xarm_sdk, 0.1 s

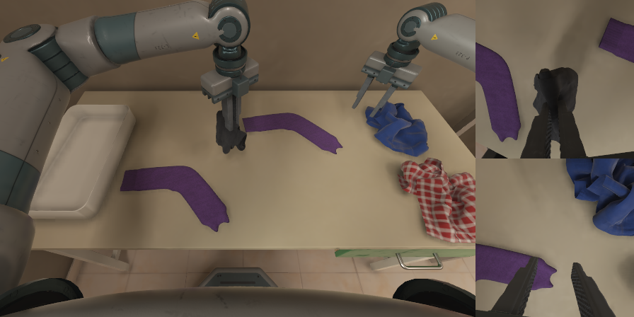R 665 -428 947, 0 0 -100, -67 -75 0, 50. L 538 15 1004, 0 0 -100, 64 -77 0, 10. Base. Head 0 55. Camera 129 -2 1423, 57 0 -82, 0 -100 0
right.set_servo_cartesian([665.5, -428.2, 947.1, -179.9, 0.1, -41.7])
right.set_gripper_position(334)
left.set_servo_cartesian([537.8, 15.1, 1004.2, -179.9, -0.2, 39.5])
left.set_gripper_position(69)
base.move(0.0, 0.0, 0.0)
head.move(0.1, 54.9)

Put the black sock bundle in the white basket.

left.set_servo_cartesian([540.3, 24.6, 1004.2, -180.0, -0.4, 40.7])
left.set_gripper_position(36)
head.move(0.2, 54.9)
